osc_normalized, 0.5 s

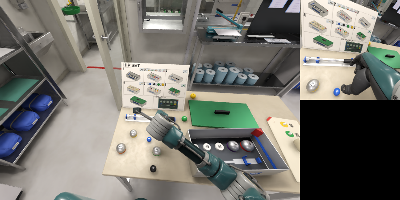R 459 132 126, 4 29 -96, 99 -15 -1, 43, tips 15 7 124, 15 87 125, 6 43 74, -10 40 66, -21 39 59. Base. Camera 127 26 693, 62 24 -74, 36 -93 0

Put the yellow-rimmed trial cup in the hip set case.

[-0.225, 0.597, -0.180, 0.000, 0.000, 0.015, 0.10, 0.000, 0.000, 0.000, 0.000, 0.000, 0.000, 0.000, 0.000, 0.000, 0.000, 0.000, 0.000, 0.000, 0.000, 0.000, 0.000, 0.000, 0.000]
